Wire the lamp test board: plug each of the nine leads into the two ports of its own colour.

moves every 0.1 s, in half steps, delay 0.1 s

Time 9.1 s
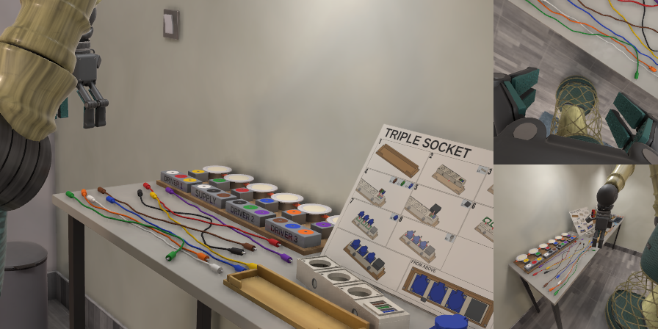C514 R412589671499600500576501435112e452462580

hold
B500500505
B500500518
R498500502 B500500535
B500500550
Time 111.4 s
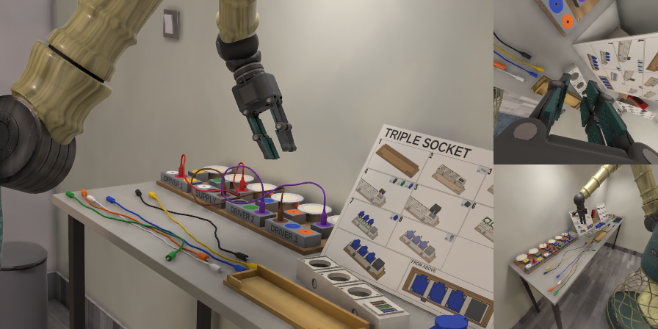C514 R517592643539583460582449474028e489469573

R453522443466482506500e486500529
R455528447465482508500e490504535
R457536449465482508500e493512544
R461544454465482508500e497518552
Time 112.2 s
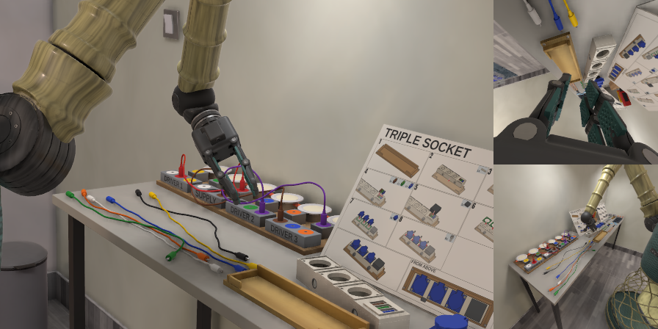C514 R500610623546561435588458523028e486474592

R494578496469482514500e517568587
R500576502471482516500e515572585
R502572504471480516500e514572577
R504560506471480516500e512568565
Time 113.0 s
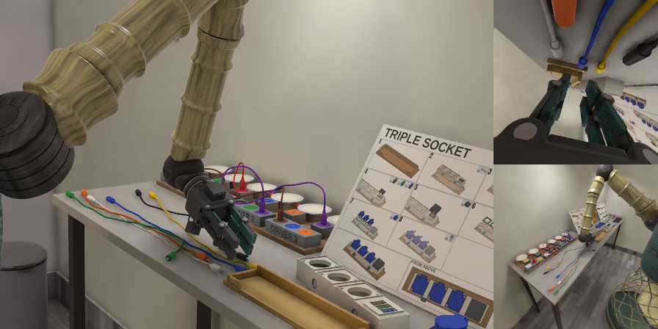C514 R500636624553542426582496557028e491501623

R500504502496496504500
hold
hold
hold
R496510496500500500490
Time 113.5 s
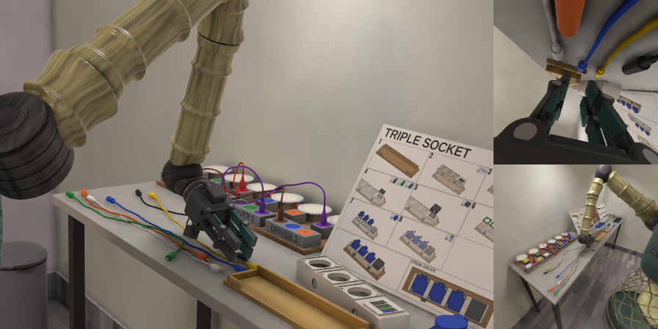C514 R500637624554541426581500559028e491503625

R496520496
R496524498
R498522500
R500516500
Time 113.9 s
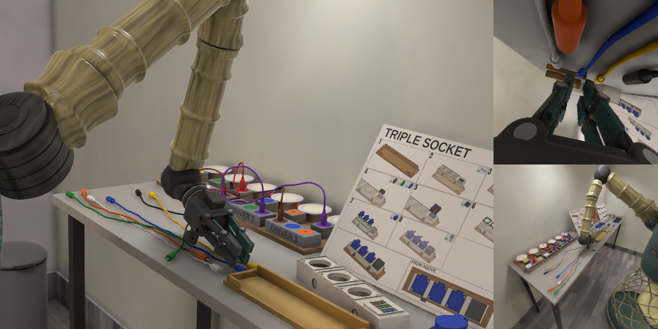C514 R500641624554541426581500559018e491506627

R500510500
hold
R500502500
R500502500500500500482
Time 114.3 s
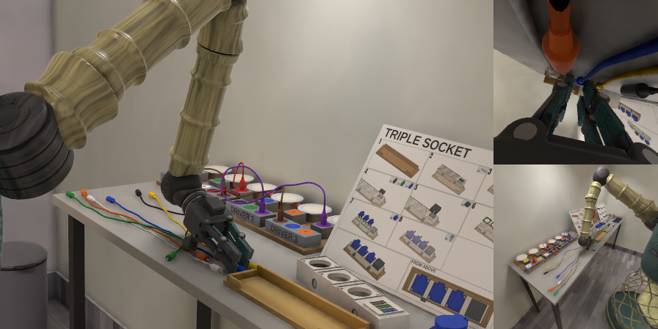C514 R500643624554541426581500559018e491508629

hold
hold
hold
hold
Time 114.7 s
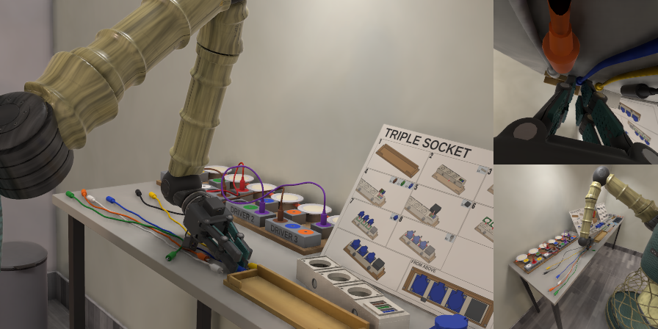C514 R500644623554540426581500559011e491508629

hold
R500494500e506496492
R500486500502502500500
R500470500508504498500
R500456500514510497500
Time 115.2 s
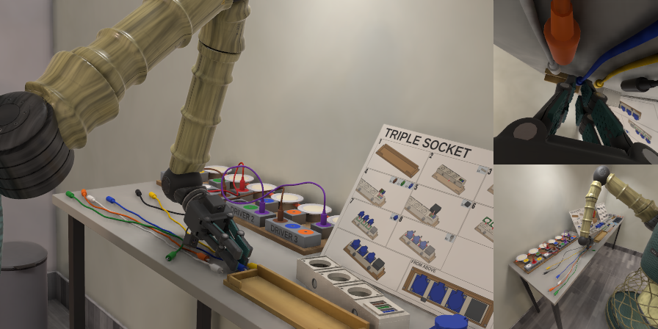C514 R500642624553541426581499558011e492507627

R502438506520516497500e510440432
R505428514526520496500e513432417
R507422524528522496500e507432414
R506420536528522494500e503440422
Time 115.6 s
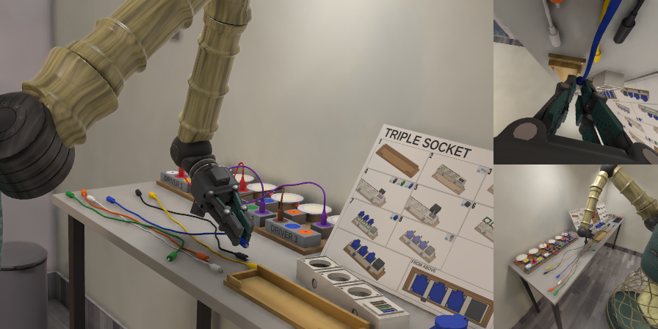C514 R501628626546553428588488547011e493494614

R505432554528522494500e499456440
R506448566528522494500e496470462
R508460577528522494500e495482476
R505466580530522496500e497488484
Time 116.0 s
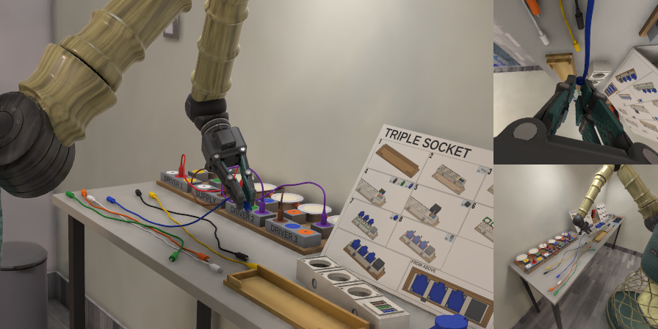C514 R502614638537566434593476528011e493484600

R503472580530520496500e499492490
R503474580530520494500e498494494
R503480580530522494500e498498500
R503482580530522494500e498498502
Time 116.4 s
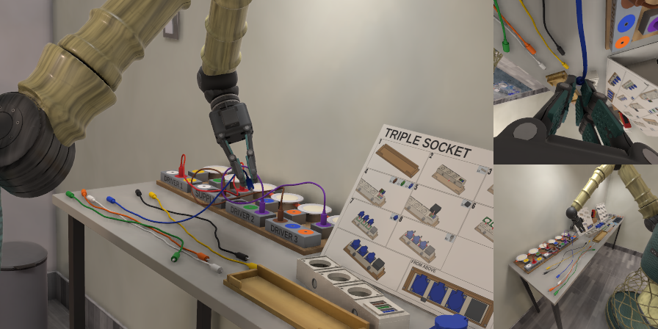C514 R503608656529578445595469506011e493482598

R503484582530520494500e496500506
R503486582530520494500e496502508
R503486580530520494500
R501488582532522496500
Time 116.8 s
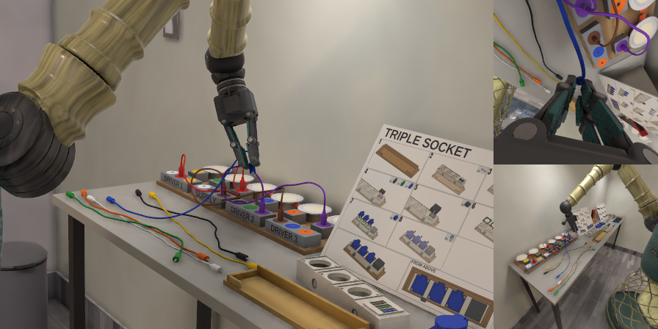C514 R504604674525588459593466483011e492482600

R501490582532522496500
R501490582530520494500e493504516
R501494580530520494500e493506518
R501496582530522494500e489504519
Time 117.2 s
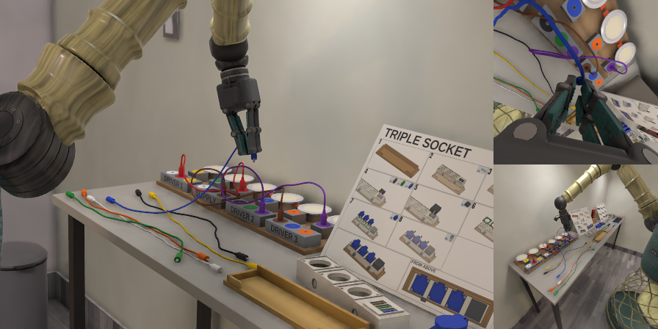C514 R504602691523594476587469461011e490483603

R501498582532522494500e485504523
R501502580532520494500e485506525
R506524566530520494500
R513548549530520494500
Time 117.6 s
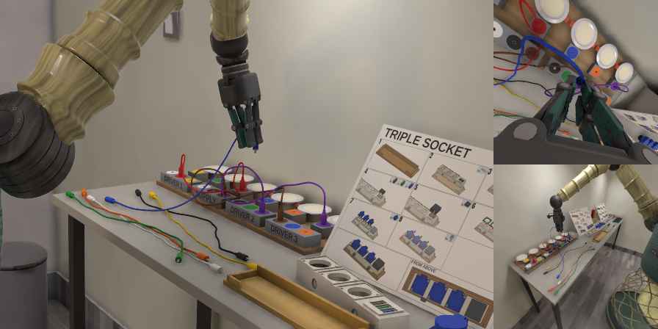C514 R505602709524597494578477441011e487484608

R518570527532522494500
R520584507532522494500e489506519
R516586497530520494500
R514580497528520496500
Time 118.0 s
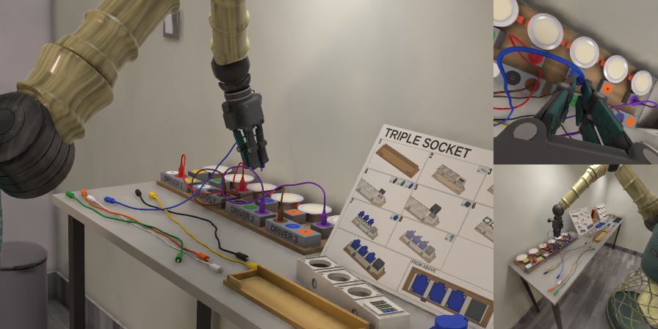C514 R509617714529595511566489425011e484486614

R512564499524516495500
R508550498518512497500
R506534496
R504522498502502498500
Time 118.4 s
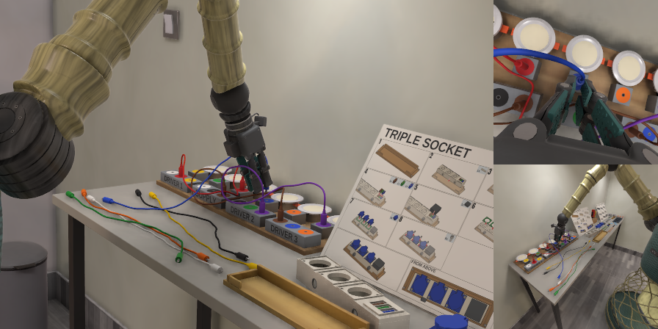C514 R511630714533592523557500418011e476487622

R502510500
R500502500
hold
hold
